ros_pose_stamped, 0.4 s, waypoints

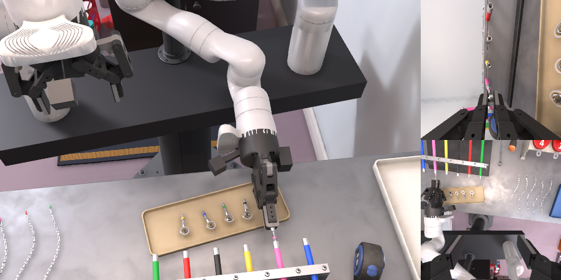R 421 -185 1155, 0 0 -100, 0 -100 0, 85. L 528 69 897, 98 -13 -14, -14 -1 -99, 9. Camera 836 -104 1609, -56 13 -82, 23 97 -1
right_pose: {position: {x: 0.4209, y: -0.1852, z: 1.1548}, orientation: {x: -1.000, y: 0.000, z: 0.000, w: 0.000}}
right_gripper: {position: 0.0853}
left_pose: {position: {x: 0.5278, y: 0.0689, z: 0.8974}, orientation: {x: -0.507, y: 0.560, z: -0.500, w: 0.424}}
left_gripper: {position: 0.0087}

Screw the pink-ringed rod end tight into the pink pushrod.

right_pose: {position: {x: 0.4209, y: -0.1852, z: 1.1549}, orientation: {x: -1.000, y: 0.000, z: 0.000, w: 0.000}}
left_pose: {position: {x: 0.5280, y: 0.0698, z: 0.8975}, orientation: {x: -0.500, y: 0.565, z: -0.496, w: 0.430}}
left_gripper: {position: 0.0246}
